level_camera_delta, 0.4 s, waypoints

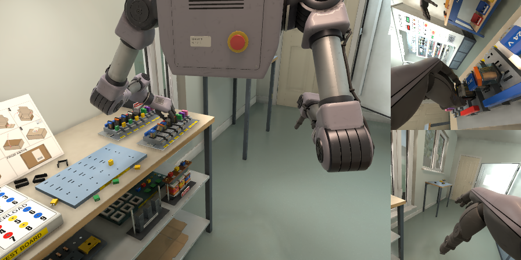R 384 444 1019, -25 81 54, 41 -42 81, 96, tips 15 -12 123, 26 105 124, 5 106 125, -16 106 122, -40 102 103. L -146 575 1324, 24 83 50, -95 9 30, 21, tips 14 -17 126, 22 -63 127, 5 -43 114, -11 -40 67, -27 -38 60. Base. Camera 655, -1 44 90, 100 3 0

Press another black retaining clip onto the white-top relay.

R500500499i500500500r500500500 L499500499500501500485t502488499i499510497m500500500r500500500l500500500 B500500500
